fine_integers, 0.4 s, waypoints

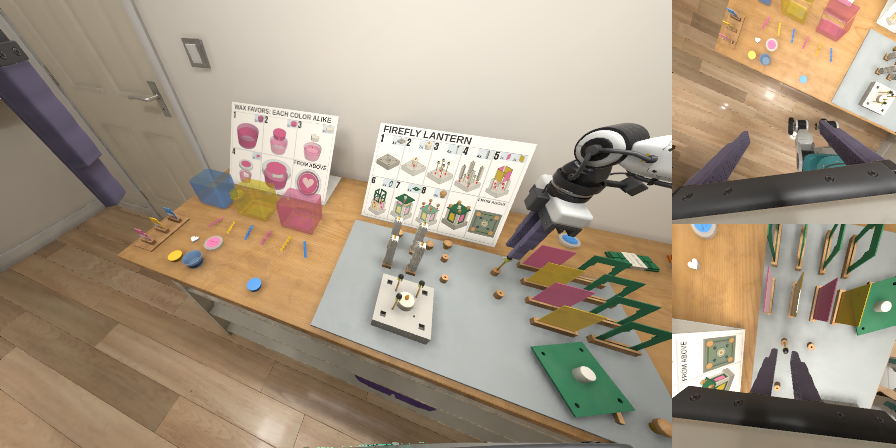R 467 -445 118, 0 0 -100, -93 37 1, 24. L 331 290 403, 0 0 -100, 18 -98 0, 128. Base. Camera 151 -3 543, 70 -3 -72, -4 -100 0
46708,-44461,11784,17601,-26012,-103,2441,33066,29023,40319,-31266,-2880,48,12800,0,0,0

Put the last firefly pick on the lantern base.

46309,-44517,9270,17605,-26024,81,2441,33067,29023,40320,-31264,-2879,46,12800,-1,1,-1
